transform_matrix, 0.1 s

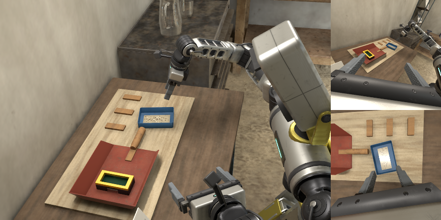R 437 -397 152, 36 -1 -93, -2 -100 0, 56. L 349 187 315, 38 -87 -31, -92 -39 -3, 110. Base. Camera 367 736 960, 6 -78 -62, -100 -3 -6
right matrix: 0.931 -0.024 0.364 0.437 -0.021 -1.000 -0.011 -0.397 0.364 0.002 -0.931 0.152; gripper: 0.056
left matrix: 0.096 -0.919 0.382 0.349 -0.293 -0.393 -0.872 0.187 0.951 -0.028 -0.307 0.315; gripper: 0.110
base: 0.000 0.000 0.000

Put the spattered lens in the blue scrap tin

right matrix: 0.933 -0.023 0.360 0.433 -0.021 -1.000 -0.010 -0.397 0.360 0.002 -0.933 0.155
